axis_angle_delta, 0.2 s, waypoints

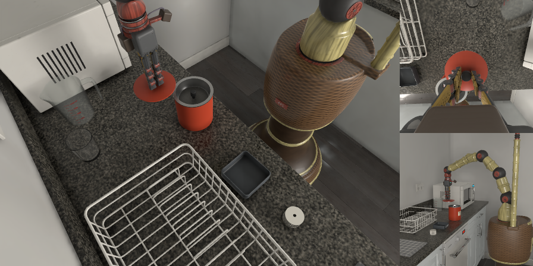R 649 -196 1119, -2 0 -100, -7 -100 0, 26. Base. Camera 888 324 1666, -33 -43 -84, -75 66 -4

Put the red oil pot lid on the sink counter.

position: 2.6 -2.1 -3.1; rotation: -0.58 -0.81 0.01 0.6; gripper: 2.0
base: 0.0 0.0 0.0
